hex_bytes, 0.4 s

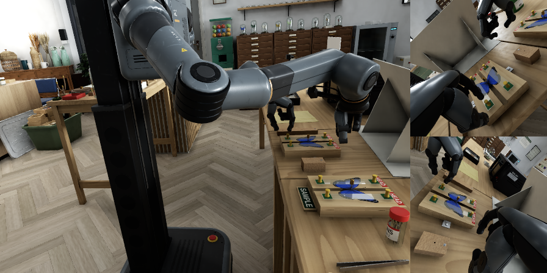R 355 300 697, 1 100 0, 46 0 89, 16, tips 17 24 108, 26 69 109, 6 43 74, -13 40 66. L 246 323 906, 7 100 0, -96 7 28, 14, tips 17 -27 124, 26 -71 126, 6 -44 74, -13 -40 66. Base. Camera 395, -3 35 94, 100 8 0

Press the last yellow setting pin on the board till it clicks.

800800800800800800D3C8008008008008008008008008008008008006DC75262E7DA805A06BE980383880080081F7F4800800800800800800800800800
